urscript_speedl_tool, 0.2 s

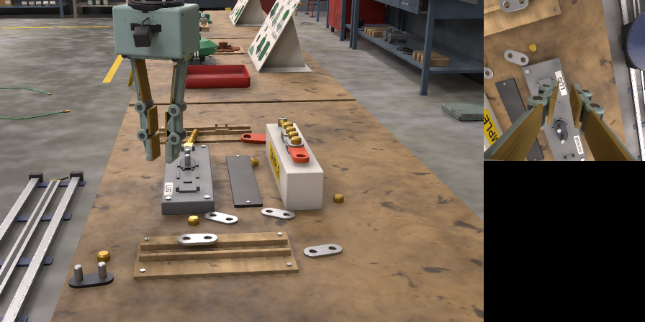R -138 339 1017, -1 100 1, -95 -1 31, 23. Camera 1303, 0 34 94, 100 0 0

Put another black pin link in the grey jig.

speedl(in_tool([0.269, -0.028, 0.002, 0.02, 0.00, 1.02]), a=5)
rq_move(221)
